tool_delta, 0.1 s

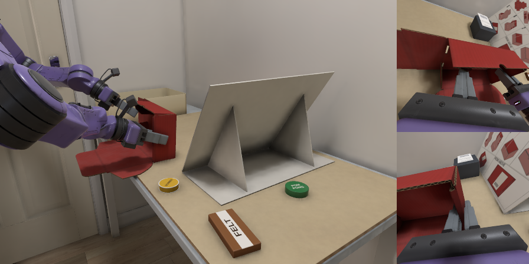R -118 268 753, 79 40 47, 51 1 -86, 13. L -236 221 904, 80 60 4, 23 -24 -94, 0. Base. Camera 1112, -1 31 95, 100 2 0

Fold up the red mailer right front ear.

R500500500500500500488 L471481471500499500500 B500500500
